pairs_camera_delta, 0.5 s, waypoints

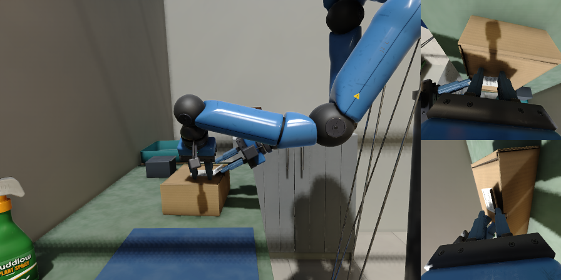R 35 74 873, -86 47 18, 49 87 8, 22. L -22 97 830, 12 75 65, -98 -1 20, 33. Base. Camera 329, -6 -99 -16

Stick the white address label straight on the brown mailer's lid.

R: position x=-3 y=+0 z=+18 rotation rx=-5.0 ry=-11.9 rz=-5.1 | L: position x=+0 y=+1 z=+1 rotation rx=+0.0 ry=+0.0 rz=-0.2 grip=-1 | base forward=+0 left=+0 turn_left=+0.0
